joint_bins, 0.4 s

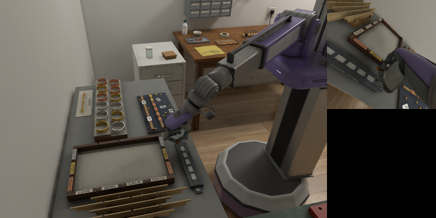R joints -34 82 157 -20 -52 38, 680 378 42, -3 2 -100, 100 7 -3, 0, tips 18 35 104, 19 57 103, 7 34 80, -8 30 73, -18 32 65. Torso joints 683. Base. Camera 824 1043 652, -12 -82 -56, -99 15 -1

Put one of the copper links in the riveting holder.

103 129 162 118 115 158 0 127 128 128 128 128 128 128 128 128 128 128 128 128 128 128 128 128 128 128
